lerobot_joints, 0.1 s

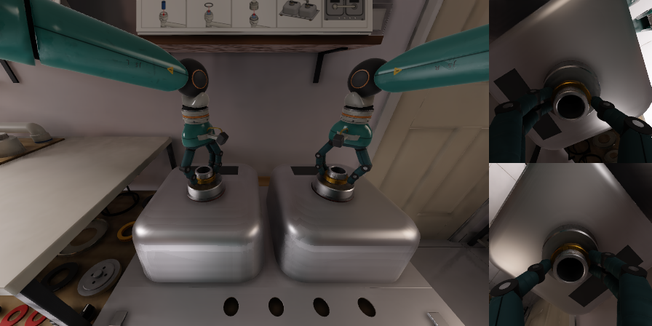R joints 77 47 -74 63 -96 76 167, 577 -257 17, 0 0 -100, 70 71 -1, 54, tips 0 -37 146, 12 34 147, -12 35 146. L joints 86 31 -82 57 -92 74 -168, 579 112 17, 0 0 -100, -85 53 0, 55, tips 0 38 145, 12 -34 147, -12 -33 147. Torso joints 472. Base. Head 0 30. Camera 198 0 268, 87 0 -50, 0 -100 0
{"right_j1.pos": 77.4, "right_j2.pos": 46.7, "right_j3.pos": -73.6, "right_j4.pos": 62.7, "right_j5.pos": -95.7, "right_j6.pos": 75.7, "right_j7.pos": 166.7, "right_grip.pos": 43, "right_thumb_x.pos": 0.0, "right_thumb_y.pos": -37.0, "right_thumb_z.pos": 145.6, "right_index_x.pos": 11.5, "right_index_y.pos": 33.7, "right_index_z.pos": 146.7, "right_middle_x.pos": -11.5, "right_middle_y.pos": 34.9, "right_middle_z.pos": 146.4, "left_j1.pos": 86.0, "left_j2.pos": 30.7, "left_j3.pos": -82.4, "left_j4.pos": 56.7, "left_j5.pos": -92.4, "left_j6.pos": 73.6, "left_j7.pos": -168.1, "left_grip.pos": 43, "left_thumb_x.pos": 0.0, "left_thumb_y.pos": 38.4, "left_thumb_z.pos": 145.0, "left_index_x.pos": 11.5, "left_index_y.pos": -33.5, "left_index_z.pos": 147.1, "left_middle_x.pos": -11.5, "left_middle_y.pos": -33.3, "left_middle_z.pos": 147.1, "t1.pos": 471.7, "forward.pos": 0.0, "left.pos": 0.0, "turn_left.pos": 0.0, "pan.pos": 0.0, "tilt.pos": 29.9}

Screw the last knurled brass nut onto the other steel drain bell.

{"right_j1.pos": 77.4, "right_j2.pos": 47.0, "right_j3.pos": -73.9, "right_j4.pos": 63.0, "right_j5.pos": -95.6, "right_j6.pos": 75.4, "right_j7.pos": 154.2, "right_grip.pos": 47, "right_thumb_x.pos": 0.0, "right_thumb_y.pos": -40.0, "right_thumb_z.pos": 145.6, "right_index_x.pos": 11.5, "right_index_y.pos": 37.7, "right_index_z.pos": 146.7, "right_middle_x.pos": -11.5, "right_middle_y.pos": 38.9, "right_middle_z.pos": 146.4, "left_j1.pos": 86.0, "left_j2.pos": 31.0, "left_j3.pos": -82.3, "left_j4.pos": 57.7, "left_j5.pos": -92.6, "left_j6.pos": 73.7, "left_j7.pos": -154.9, "left_grip.pos": 48, "left_thumb_x.pos": 0.0, "left_thumb_y.pos": 41.4, "left_thumb_z.pos": 145.0, "left_index_x.pos": 11.5, "left_index_y.pos": -37.5, "left_index_z.pos": 147.1, "left_middle_x.pos": -11.5, "left_middle_y.pos": -37.3, "left_middle_z.pos": 147.1, "t1.pos": 471.5, "forward.pos": 0.0, "left.pos": 0.1, "turn_left.pos": 0.0, "pan.pos": 0.0, "tilt.pos": 29.9}
